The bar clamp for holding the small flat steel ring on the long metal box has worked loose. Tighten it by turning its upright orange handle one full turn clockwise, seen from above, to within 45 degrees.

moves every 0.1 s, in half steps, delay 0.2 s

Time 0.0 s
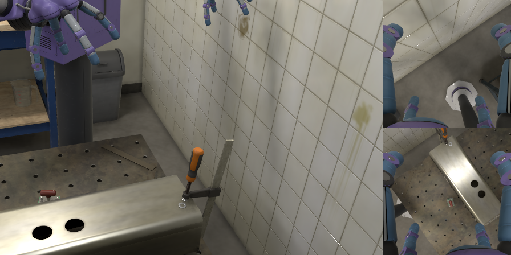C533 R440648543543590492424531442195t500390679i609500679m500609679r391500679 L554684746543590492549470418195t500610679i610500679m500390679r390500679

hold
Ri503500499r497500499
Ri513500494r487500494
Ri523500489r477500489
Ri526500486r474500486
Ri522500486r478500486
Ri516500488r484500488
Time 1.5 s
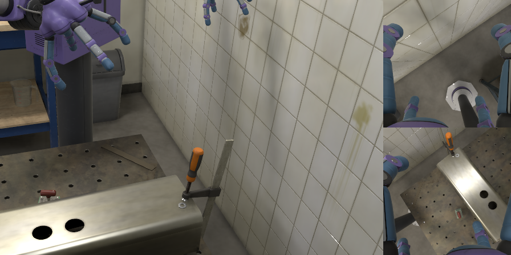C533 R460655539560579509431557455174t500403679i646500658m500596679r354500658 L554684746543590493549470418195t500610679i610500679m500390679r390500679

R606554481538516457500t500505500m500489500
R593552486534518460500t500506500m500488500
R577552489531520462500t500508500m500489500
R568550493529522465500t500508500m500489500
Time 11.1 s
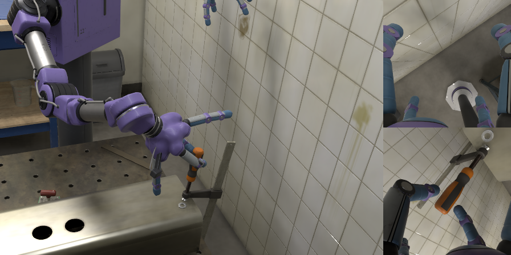C533 R521712532565568534454499589045t500467679i646500657m501532678r355500658 L554684746543590492549470418195t500610679i610500679m500390679r390500679

R502500498t500512500m499489500
R503500495t500512500m500489500
Rt500503498i499500501m500495498
R500500500500506500500t500510493i495500504m500483490r504500504
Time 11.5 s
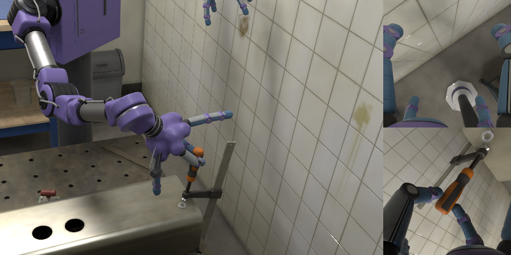C533 R522712531565568534454499589027t500478680i646500658m500525680r355500658 L554684746543590492549470418195t500610679i610500679m500390679r390500679

R498500502498518498500t500518488i492500506m500471481r508500506
R497500505496532499500t500523486i492500506m500468478
R495500507495544497500t500524485i492500506m500468478r508500506
R496500509493550495500t500525485i492500506r508500506
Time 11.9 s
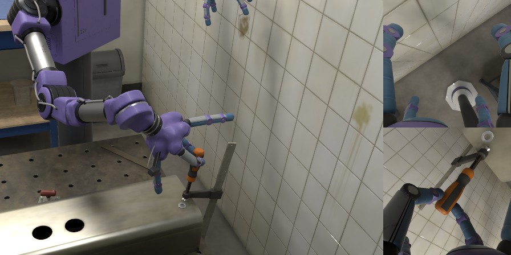C533 R522712531569568524466501594024t500478678i639500663m500521677r362500663 L554684746543590492549470418195t500610679i610500679m500390679r390500679

R496498511493554495500i492500505m499468479r508500505
R498500511493554497500t500524485i492500505m499468478r508500505
R500500510493554497500i492500505m499467478r508500505
R502500508493554495500i492500505r508500505
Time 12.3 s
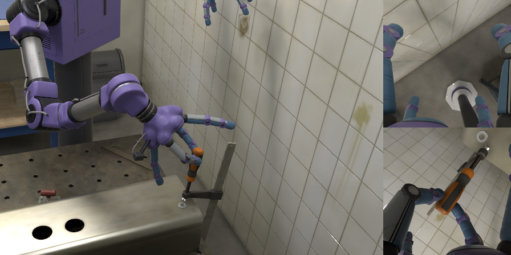C533 R521712532574567492505506600024t500478678i630500669m501522677r371500669 L554684746543590492549470418195t500610679i610500679m500390679r390500679

R502500508491556496500i492500504r509500505
R504500507491556498500i492500504r508500504
R504500507493556497500i493500504r506500503
R504500507493556497500
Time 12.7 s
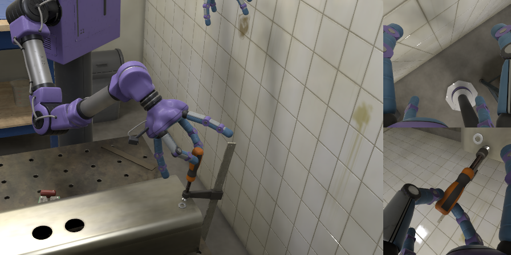C533 R522712533566564459544511589024t500478678i621500674m501522677r380500675 L554684746543590492549470418195t500610679i610500679m500390679r390500679

R506500507491556498500
R506500507491556498500
R507500505492556500500i499500500m498467478r502500500
R507500505492556500500
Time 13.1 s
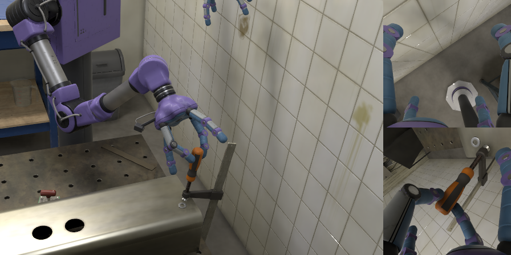C533 R522712533545559434576512563024t500479678i616500677m501522677r383500677 L554684746543590493549470418195t500610679i610500679m500390679r390500679

R508502507492556500500
R508500507492552500500
R507500505494542499500
R505500503494530499500t500515492m499479488
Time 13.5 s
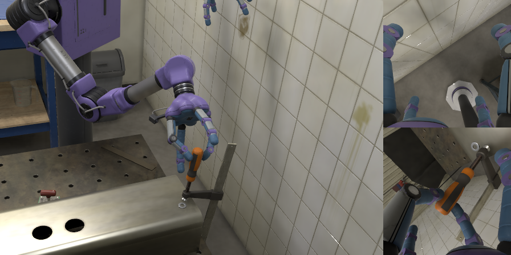C533 R522712533513555417596514524024t500479678i615500677m500522677r385500677 L554684746543590493549470418195t500610679i610500679m500390679r390500679

Rt500503499m500496499
R500498502500498502500t500498500m500501500
R498500498504476501500t500497500m500504500
R495500497507458503500t500492499i506500497m500507499r494500498
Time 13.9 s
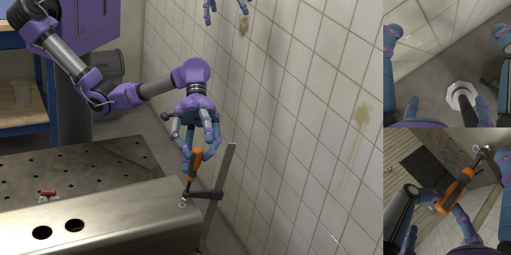C533 R522712533506553416598514516027t500477678i615500677m501523678r385500677 L554684746543590492549470418195t500610679i610500679m500390679r390500679

R493500497507448503500t500491500i516500491m499509500r482500491
R493500497507442503500i517500491r482500490
R493500495509440504500t500497501i517500490m500504501r484500490
R492500493509440504500i514500490m500501501r486500490
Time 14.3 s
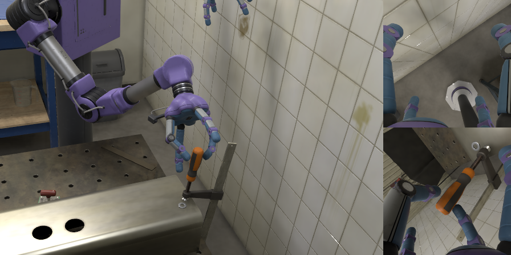C533 R522712533533557425586514549044t500468678i628500671m500531678r371500670 L554684746543590492549469418195t500610679i610500679m500390679r390500679

R495500495509440502500i512500490r489500492
R497500495509440502500i509500493r491500493
R496498493511440504500
R496500493511438504500i503500498
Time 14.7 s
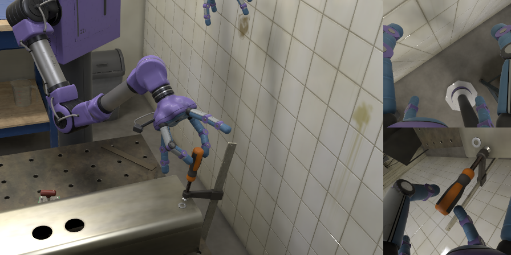C533 R522712533561562451553513584046t500467679i645500658m500533679r356500659 L554684746543590492549469419195t500610679i610500679m500390679r390500679

R496500491511434504500
R496498491511432504500r499500499
R495498489513430503500
R497498488513432501500
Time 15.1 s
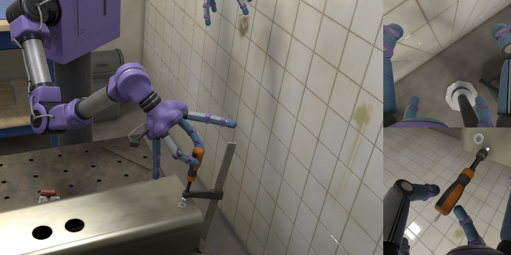C533 R522713532573567488509508599046t500467679i646500657m500532679r355500658 L554684746543590492549469418195t500610679i610500679m500390679r390500679

R499498488511436502500
R502498491509442502500
R503498495507450503500
R502498498505468503500
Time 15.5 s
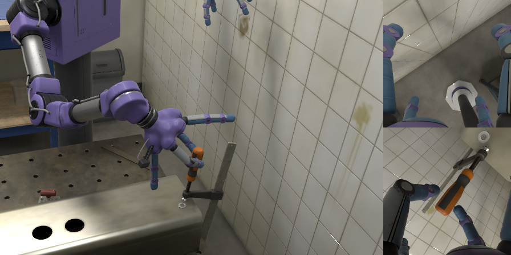C533 R521712532570568523468501595046t500467679i646500657m500532679r354500658 L554684746543590492549470418195t500610679i610500679m500390679r390500679

R500498498502488502500
hold
R500500500500500500500
hold
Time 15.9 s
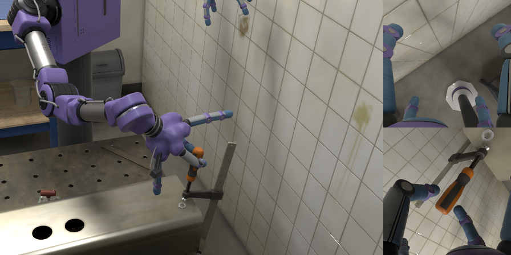C533 R521712532565567534454499589046t500467679i646500657m500532679r354500657 L554684746543590492549470418195t500610679i610500679m500390679r390500679

Rt500502500m500498500
Rt500512500m500489500
R502500500m500489500
hold
R502500500498500500500t500507496i498500502m500488494r503500502
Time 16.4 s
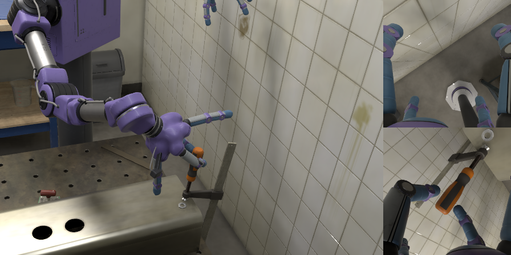C533 R522712532565568534454499589035t500474679i646500657m500528679r354500657 L554684746543590492549470418195t500610679i610500679m500390679r390500679

R500502500498510500500t500516490i495500504m500475485r507500506
R498502502498524498500t500522486i491500508m500467478r508500506
R497500505496538499500t500523485i492500507m500468478r508500506
R495500507493548497500t500524484i492500506m500467477r508500506
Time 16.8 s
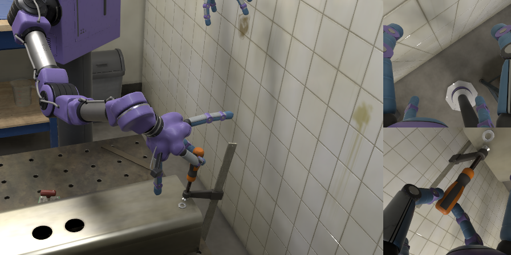C533 R522712532568568528462500592024t500478678i641500661m500522678r360500662 L554684746543590492549470418195t500610679i610500679m500390679r390500679

R496500509491554496500i492500506r508500505
R496500509491558496500i493500505m499467478r508500505
R500500508493558495500r508500505
R500500508493556495500r508500505
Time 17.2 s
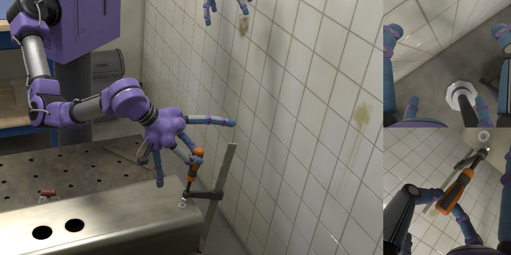C533 R522712532574568501494505600024t500479678i630500670m500522677r368500668 L554684746543590492549469418195t500610679i610500679m500390679r390500679

R502500508491556496500i501500499r507500504
R502500510491558496500r508500504
R504500509491558498500r507500504
R504500507491558498500
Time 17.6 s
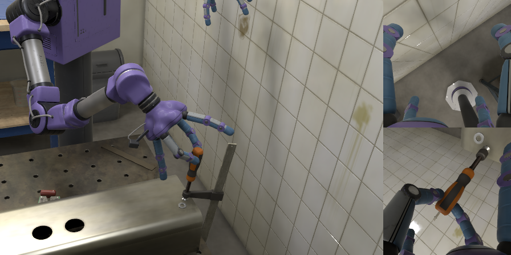C533 R522712533567564462541511591024t500479678i626500673m500522677r378500674 L554684746543590492549470418195t500610679i610500679m500390679r390500679

R505500505491560498500r504500502
R505500505491560498500
R506500507491558498500
R506502507491558498500
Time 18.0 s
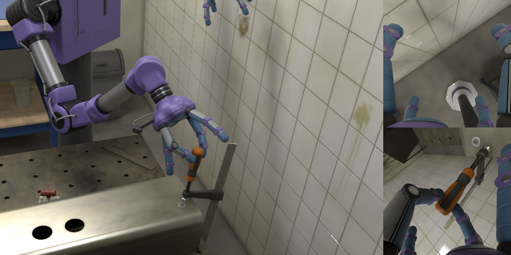C533 R522712533546560434575513564024t500479677i624500674m500522677r384500677 L554684746543590493549470418195t500610679i610500679m500390679r390500679

R506500507491552498500
R507500505494542499500t500522486m499468479
R505500503496526501500t500511494i502500499m500484492
R503500503496512501500t500499500i501500500m499500500
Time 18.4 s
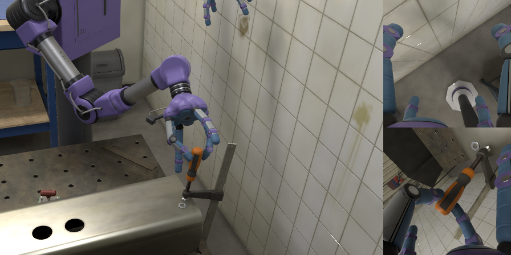C533 R522712533520555419594514532024t500479677i624500674m500522677r384500677 L554684746543590493549470418195t500610679i610500679m500390679r390500679

R500500500500492502500t500498500m500502500
R498500498505472503500t500497499m500504500
R493500497507456503500t500493499i507500495m500509500r490500495
R493500495507448503500t500491500i514500491m500510501r483500491
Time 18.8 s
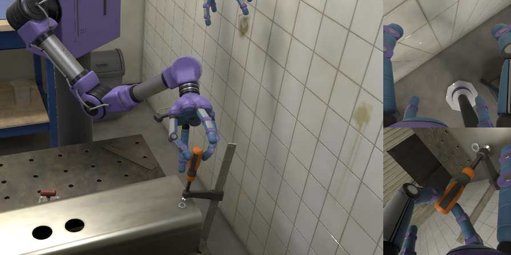C533 R522712533520555419593515532028t500476678i624500674m500523678r384500677 L554684746543590492549470418195t500610679i610500679m500390679r390500679

R495500495507444503500t500494501i516500488m500507501r483500490
R495498495509442504500i513500490r484500489
R495500495509440504500t500500501i510500492r486500490
R496498493509440502500r488500491
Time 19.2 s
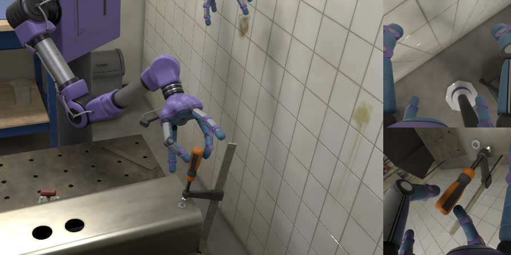C533 R522712533546559434575515565045t500468678i638500664m500532678r369500668 L554684746543590492549469418195t500610679i610500679m500390679r390500679

R496500493511438504500r493500495
R496498491511436504500i501500499r496500497
R495498489511434504500
R495498489513430503500
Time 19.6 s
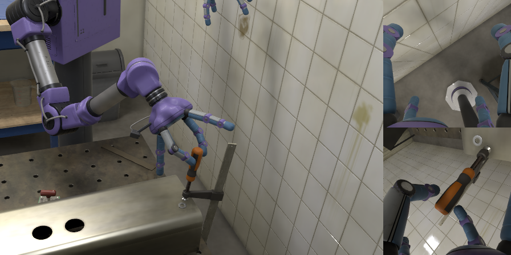C533 R522713533567564462540512591045t500468679i645500658m500533678r355500658 L554684746543590492549469419195t500610679i610500679m500390679r390500679

R497498488513430503500
R497498488511436504500
R500498490511440502500
R503498493509446502500
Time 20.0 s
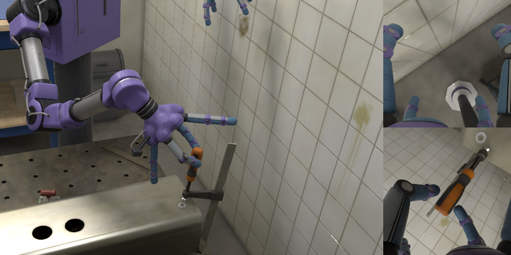C533 R522713532573568503491505599045t500468679i646500658m500533678r354500658 L554684746543590492549469418195t500610679i610500679m500390679r390500679

R503498495507454503500
R502498498504472501500
hold
hold
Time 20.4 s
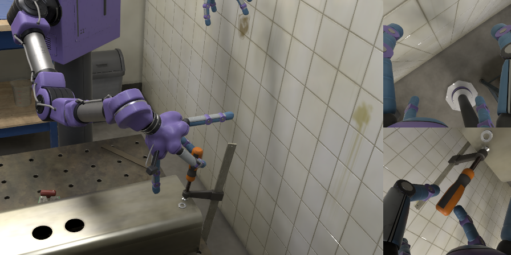C533 R522712532566568533455499589045t500468679i646500658m500533678r354500658 L554684746543590492549470418195t500610679i610500679m500390679r390500679

hold
Rt500505500m500496500
R500500498502500500500t500512500m500489500
Rt500512500
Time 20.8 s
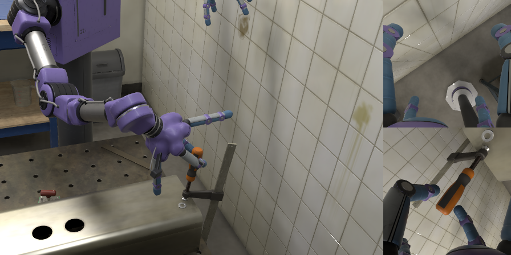C533 R521712532565568534454499589044t500469679i646500658m500532678r354500658 L554684746543590492549470418195t500610679i610500679m500390679r390500679

R498500498500502500500t500505500m500490500
R498502500498514498500m500499499
R498502502496526499500t500509495i497500503m500487493r502500502
R497502505496538499500t500518490i493500506m500476485r506500505
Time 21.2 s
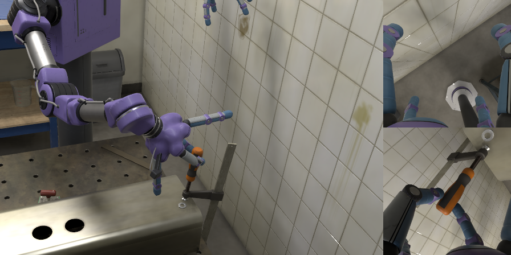C533 R521712531567567532458499591028t500477679i646500658m500525680r354500658 L554684746543590492549470418195t500610679i610500679m500390679r390500679

R497500507495548497500t500523486i492500506m500469480r510500508
R498500509493552495500t500523485i492500506m499467478r509500507
R498500509493554495500t500525484i492500506m499466478r508500506
R500500508493554497500i492500505m499466477r508500506
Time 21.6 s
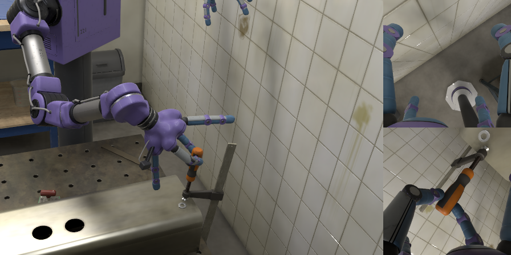C533 R521712532574567505489504599024t500479678i637500664m501523677r363500665 L554684746543590492549469418195t500610679i610500679m500390679r390500679

R500500508493552497500i492500505r508500505
R502500508493552497500i492500505r508500505
R502500508493552497500t500525484i492500505r507500504
R504500507493554497500i492500505r507500504
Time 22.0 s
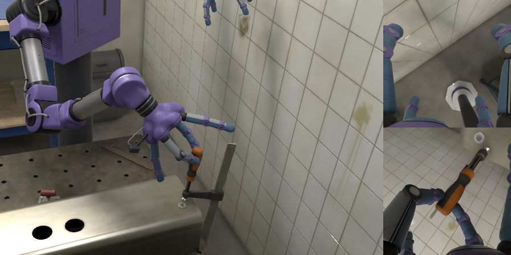C533 R521712532572565477524508597024t500479678i629500670m501523677r371500670 L554684746543590492549470418195t500610679i610500679m500390679r390500679

R504500507491554498500i492500504m498466478r506500503
R504500507491554498500
R506500507493552497500i496500502r504500502
R505500505494544499500i496500501r504500502
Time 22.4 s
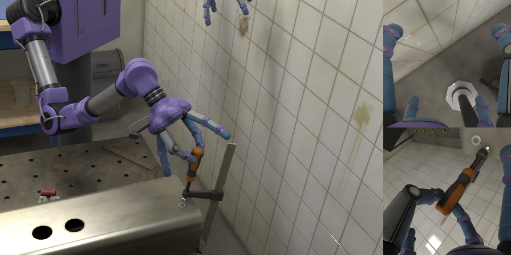C533 R521712532559562448559511580023t500479678i620500675m502522677r379500675 L554684746543590493549470418195t500610679i610500679m500390679r390500679

R503500505494534499500t500520488i498500501m498474485r503500501
R503500503496522501500t500507496i501500500m499491496r499500500
Rt500499500i503500499m500501500r497500499
Rt500498499m499503500
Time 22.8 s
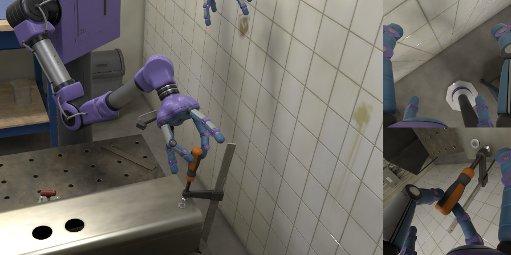C533 R521712533543559431579512560024t500479679i616500677m502522677r383500677 L554684746543590493549470418195t500610679i610500679m500390679r390500679

Rt500496499m499506500
Rt500490499i513500492m499511501r488500492
Rt500490500i517500490m499509502r486500491
Rt500494501i519500488m499505502r484500490
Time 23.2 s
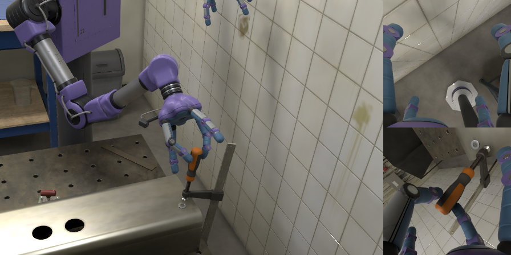C533 R521712533541559430581513558032t500474678i619500676m502526677r379500675 L554684746543590492549470418195t500610679i610500679m500390679r390500679

R498498502t500494501i516500488m499506501r485500489
R492490512500492500500i511500491r489500491
R482480520500484500500t500495500i508500494m499506500
R469468527500476500500t500485500m500516500r497500497
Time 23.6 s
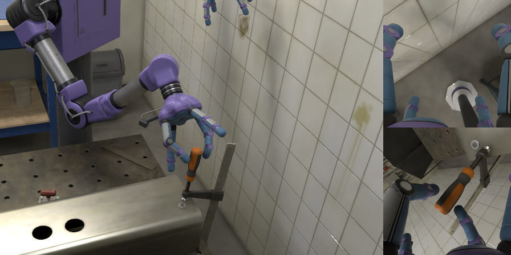C533 R521711534542559431579513559053t500463679i641500661m500536679r360500663 L554684746543590492549470418195t500610679i610500679m500390679r390500679

R460458533500472500500t500475500m500526500
R452450533502468500500t500476500m500525500r497500497
R449448528502466500500r497500497
R447446520502468500500
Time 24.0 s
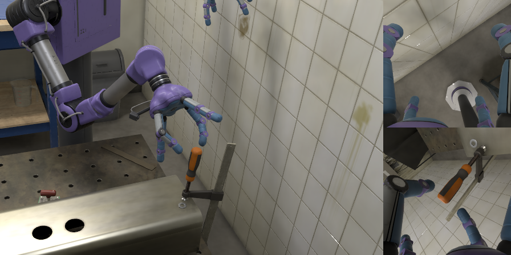C533 R513703541555558440567513573098t500441679i646500658m500558679r362500664 L554684746543590492549469418195t500610679i610500679m500390679r390500679

R448448516502470502500
R453454510502472502500r494500495
R458460505502476502500
R472474502502486500500
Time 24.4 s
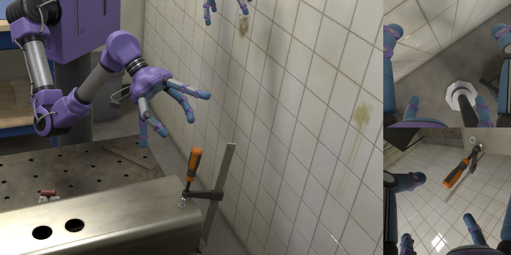C533 R504693545565558451551514585110t500435679i646500658m500565679r363500666 L554684746543590492549469419195t500610679i610500679m500390679r390500679

R488488501502494500500r495500496
Rr495500496
Rr495500496
R500500500r496500496
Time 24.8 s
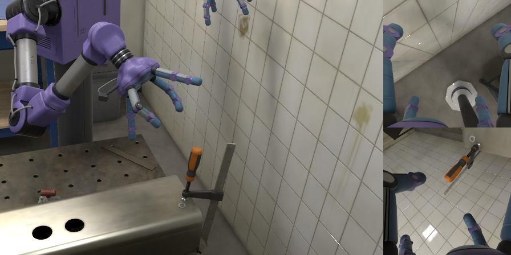C533 R499689546569559457544513589110t500435679i646500658m500565679r359500662 L554684746543590492549469419195t500610679i610500679m500390679r390500679

hold
hold
hold
hold
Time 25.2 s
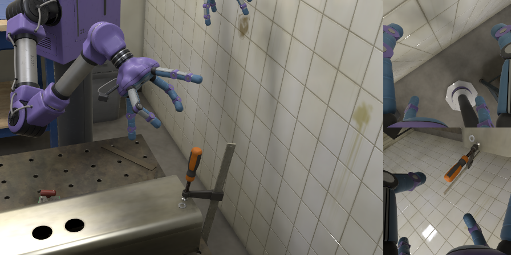C533 R499689546569559458544513589110t500435679i646500658m500565679r355500658 L554684746543590492549470418195t500610679i610500679m500390679r390500679

hold
hold
hold
hold
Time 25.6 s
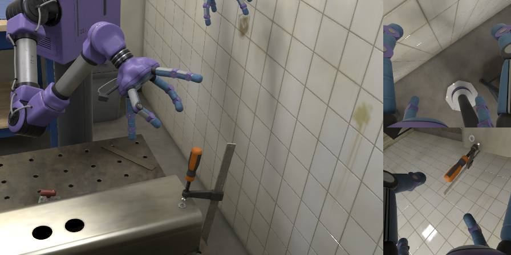C533 R499689546569559458544513589110t500435679i646500658m500565679r354500658 L554684746543590492549470418195t500610679i610500679m500390679r390500679

hold
hold
hold
